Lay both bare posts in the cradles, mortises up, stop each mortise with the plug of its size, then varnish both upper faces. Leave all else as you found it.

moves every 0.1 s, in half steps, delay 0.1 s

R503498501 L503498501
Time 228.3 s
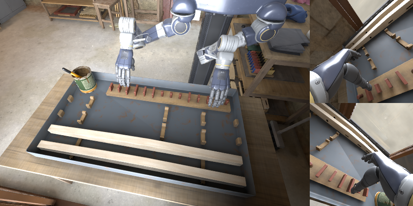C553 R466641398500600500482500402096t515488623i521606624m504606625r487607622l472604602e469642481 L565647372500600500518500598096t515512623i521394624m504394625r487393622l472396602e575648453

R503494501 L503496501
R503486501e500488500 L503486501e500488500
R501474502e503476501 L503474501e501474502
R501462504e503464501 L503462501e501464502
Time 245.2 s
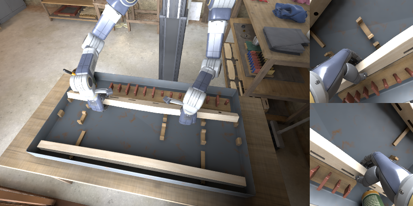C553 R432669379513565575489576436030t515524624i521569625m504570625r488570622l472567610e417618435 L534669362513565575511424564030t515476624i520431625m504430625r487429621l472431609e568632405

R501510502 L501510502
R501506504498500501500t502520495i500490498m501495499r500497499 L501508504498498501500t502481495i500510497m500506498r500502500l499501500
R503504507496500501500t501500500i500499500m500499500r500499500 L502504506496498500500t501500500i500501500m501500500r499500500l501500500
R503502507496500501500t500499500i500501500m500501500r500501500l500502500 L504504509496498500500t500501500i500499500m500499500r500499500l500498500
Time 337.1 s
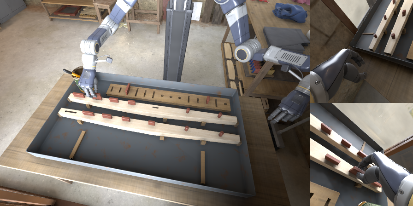C553 R417661385498600495480495402007t516535624i524557625m507558625r490543556l478542551e428622490 L629648343498600497570504571026t515474625i524433625m507433625r490460566l479461560e614620423

R501506502
hold
hold
R501510502t502521492i498489496m499491496l500500501
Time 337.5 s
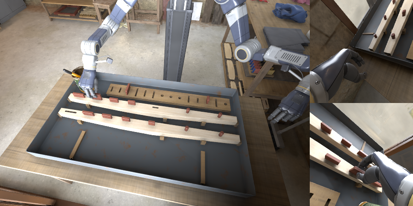C553 R417661385498600495480494402007t515535624i524557625m507558624r490543556l478542551e428623490 L629648343497600497570504571026t515474625i524433625m507433625r490460566l479461560e614620423

R501514502t504532485i497484493m499485493r500500501
R501522504t504534484i496483493m499484493
R504528505r499500500
R501532504l500500499
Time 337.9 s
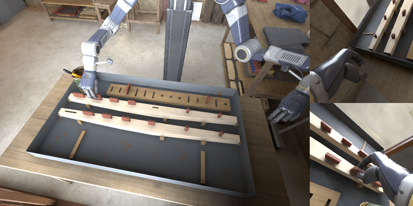C553 R417663385498600494480494402006t515536624i523556625m510557625r490543557l478542552e429623490 L629648343497600497570504571026t515474625i524433625m507433625r490460566l479461560e614620423

R500532504i498482492r500500499
R500528504
R500524504
hold
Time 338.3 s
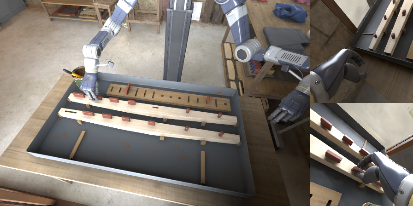C553 R417666385498600494480493402005t516536624i528555625m510556625r490543556l478542551e431624491 L629648343497600497570504571026t515474625i524433625m507433625r490460566l479461560e614620423

Rt504534483i492485493m495485492
hold
hold
R498516505t504526489i497488495m500487494 L498500501t500498499
